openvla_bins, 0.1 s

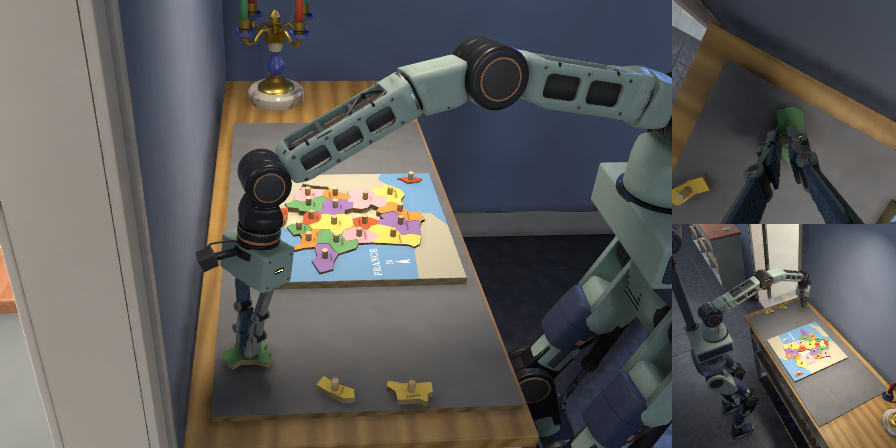R -137 183 1167, -13 88 45, -74 -39 55, 10. Base. Camera 1650, 3 -83 -55

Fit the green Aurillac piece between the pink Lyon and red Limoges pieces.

128 121 124 128 128 128 0 128 128 128
